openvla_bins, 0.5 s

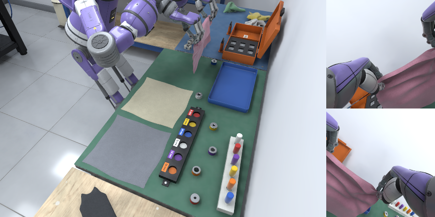R 133 -285 915, 34 74 58, 85 1 -52, 0, tips 16 42 122, 21 56 125, 4 56 124, -12 52 122. L 211 -418 1042, 34 74 58, -85 -1 52, 0, tips 15 -42 123, 21 -57 125, 4 -57 125, -13 -53 122. Base. Camera 731, 0 -68 -73

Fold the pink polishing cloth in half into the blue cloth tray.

128 128 128 128 128 128 1 128 128 128 128 128 128 128 128 128 128 128 128 128 128 128 128 128 128 0 128 128 128 128 128 128 128 128 128 128 128 128 134 125 128
